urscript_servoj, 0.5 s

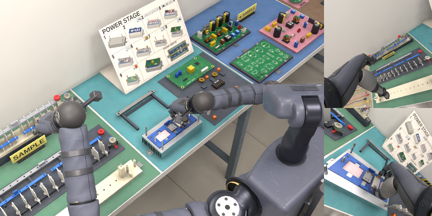R joints 60 25 -67 110 30 -96 66, 532 -53 62, 0 -5 -100, 100 4 0, 20, tips 14 23 124, 15 71 125, 6 45 62, -10 42 56, -22 42 51. L joints 98 67 -59 93 74 -97 30, 540 420 353, 0 0 -100, -99 -17 0, 96, tips 15 12 123, 21 -106 124, 4 -106 125, -13 -107 122, -28 -104 102. Torso joints 628. Base. Camera -208 688 1333, 49 -44 -75, -65 -76 1
servoj([1.0441, 0.4378, -1.1780, 1.9252, 0.5265, -1.6782, 1.1435]) # right
rq_move(201) # right
set_thumb([0.014, 0.023, 0.124]) # right
set_index([0.015, 0.071, 0.125]) # right
set_middle([0.006, 0.045, 0.062]) # right
set_ring([-0.010, 0.042, 0.056]) # right
set_little([-0.022, 0.042, 0.051]) # right
servoj([1.7132, 1.1658, -1.0347, 1.6309, 1.2919, -1.6942, 0.5302]) # left
rq_move(0) # left
set_thumb([0.015, 0.012, 0.123]) # left
set_index([0.021, -0.106, 0.124]) # left
set_middle([0.004, -0.106, 0.125]) # left
set_ring([-0.013, -0.107, 0.122]) # left
set_little([-0.028, -0.104, 0.102]) # left
set_torso([0.628])
set_base([0.000, 0.000, 0.0000])

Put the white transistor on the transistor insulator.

servoj([1.0201, 0.4694, -1.1459, 1.9375, 0.5466, -1.6291, 1.1466]) # right
rq_move(241) # right
set_thumb([0.016, 0.032, 0.122]) # right
set_index([0.016, 0.061, 0.123]) # right
set_ring([-0.010, 0.041, 0.057]) # right
set_little([-0.021, 0.041, 0.051]) # right
set_base([0.000, 0.000, -0.0002])
